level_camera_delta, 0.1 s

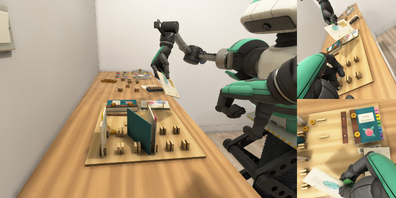R 75 147 724, 36 73 -58, -74 60 29, 0, tips 14 39 124, 23 53 126, 7 54 125, -10 43 56, -22 42 51. L 195 172 344, -8 97 25, 31 26 -91, 23, tips 17 -20 106, 17 -73 107, 6 -43 74, -10 -40 66, -21 -39 59. Base. Camera 330, 1 32 95, 100 -3 0

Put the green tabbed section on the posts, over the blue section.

R490511546491512489500t502517493i499490496m499492496r500500500l500500500 L500500500500500500501t500500500m500500500r500500500l500500500 B500500500
